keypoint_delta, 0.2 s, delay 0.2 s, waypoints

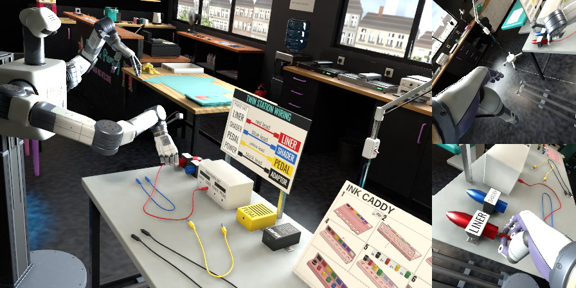R -108 704 1570, 14 96 25, 49 15 -86, 0, tips 16 36 106, 19 57 108, 7 45 63, -10 43 56, -22 42 51. L -383 403 1900, 0 100 0, -100 0 6, 96, tips 15 12 123, 21 -106 124, 4 -106 125, -13 -107 122, -28 -104 102. Base. Camera 726, 4 35 94, 99 -11 0

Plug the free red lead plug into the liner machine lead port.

R506500510510499496506499493t503515491i503485490m500499500r500500501l500500500 L502501501499499500499499500 B500500500
